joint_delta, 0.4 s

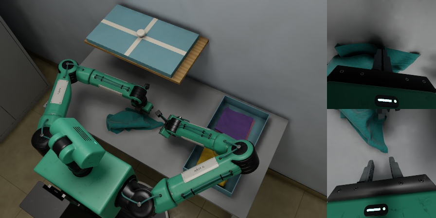R joints 109 39 -126 127 70 -32 6, 485 -65 88, 22 50 -84, 97 -5 23, 39. L joints 87 32 -100 111 78 -80 -99, 523 90 45, 8 2 -100, 0 -100 -2, 2. Torso joints 583. Base. Camera -51 -509 1452, 39 32 -86, 52 -85 -8

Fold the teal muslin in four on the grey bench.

L486496499477509507485503 B500500500
